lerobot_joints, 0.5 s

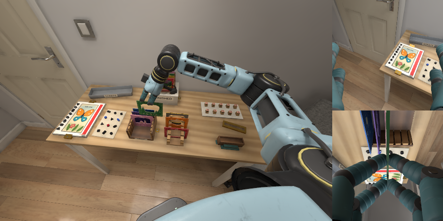R joints 76 48 -69 104 86 -75 -96, 522 -110 1034, 23 39 -89, -86 50 0, 0, tips 19 -6 130, 19 7 131, -19 5 131, -19 -6 130. L joints 5 46 54 141 -112 92 -78, 413 404 1244, 93 -4 -36, -4 -100 1, 112, tips 19 66 131, 19 -66 131, -19 -66 131, -19 66 131. Torso joints 722. Base. Head -24 49. Camera 124 -31 1419, 60 -27 -75, -41 -91 0
{"right_j1.pos": 75.7, "right_j2.pos": 47.7, "right_j3.pos": -69.0, "right_j4.pos": 103.9, "right_j5.pos": 85.7, "right_j6.pos": -75.0, "right_j7.pos": -96.1, "right_grip.pos": 0, "right_thumb_x.pos": 18.6, "right_thumb_y.pos": -6.3, "right_thumb_z.pos": 130.5, "right_index_x.pos": 18.6, "right_index_y.pos": 6.9, "right_index_z.pos": 131.1, "right_middle_x.pos": -18.6, "right_middle_y.pos": 4.8, "right_middle_z.pos": 130.7, "right_ring_x.pos": -18.6, "right_ring_y.pos": -6.1, "right_ring_z.pos": 130.3, "left_j1.pos": 4.5, "left_j2.pos": 46.3, "left_j3.pos": 53.8, "left_j4.pos": 140.8, "left_j5.pos": -111.7, "left_j6.pos": 92.5, "left_j7.pos": -78.2, "left_grip.pos": 100, "left_thumb_x.pos": 18.6, "left_thumb_y.pos": 66.1, "left_thumb_z.pos": 131.0, "left_index_x.pos": 18.6, "left_index_y.pos": -66.1, "left_index_z.pos": 131.0, "left_middle_x.pos": -18.6, "left_middle_y.pos": -66.1, "left_middle_z.pos": 131.0, "left_ring_x.pos": -18.6, "left_ring_y.pos": 66.2, "left_ring_z.pos": 131.0, "t1.pos": 721.8, "forward.pos": 0.0, "left.pos": 0.0, "turn_left.pos": 0.0, "pan.pos": -23.9, "tilt.pos": 48.9}

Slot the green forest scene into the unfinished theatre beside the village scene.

{"right_j1.pos": 73.3, "right_j2.pos": 38.9, "right_j3.pos": -71.8, "right_j4.pos": 99.8, "right_j5.pos": 79.4, "right_j6.pos": -70.6, "right_j7.pos": -91.9, "right_grip.pos": 0, "right_thumb_x.pos": 18.6, "right_thumb_y.pos": 4.2, "right_thumb_z.pos": 125.9, "right_index_x.pos": 18.6, "right_index_y.pos": -9.5, "right_index_z.pos": 122.7, "right_middle_x.pos": -18.6, "right_middle_y.pos": -9.3, "right_middle_z.pos": 123.2, "right_ring_x.pos": -18.6, "right_ring_y.pos": 7.8, "right_ring_z.pos": 122.9, "left_j1.pos": 4.5, "left_j2.pos": 46.2, "left_j3.pos": 53.9, "left_j4.pos": 140.8, "left_j5.pos": -111.6, "left_j6.pos": 92.5, "left_j7.pos": -78.2, "left_grip.pos": 100, "left_thumb_x.pos": 18.6, "left_thumb_y.pos": 66.1, "left_thumb_z.pos": 131.0, "left_index_x.pos": 18.6, "left_index_y.pos": -66.2, "left_index_z.pos": 131.0, "left_middle_x.pos": -18.6, "left_middle_y.pos": -66.2, "left_middle_z.pos": 131.0, "left_ring_x.pos": -18.6, "left_ring_y.pos": 66.2, "left_ring_z.pos": 131.0, "t1.pos": 721.8, "forward.pos": -0.2, "left.pos": -0.2, "turn_left.pos": 0.0, "pan.pos": -23.9, "tilt.pos": 48.9}
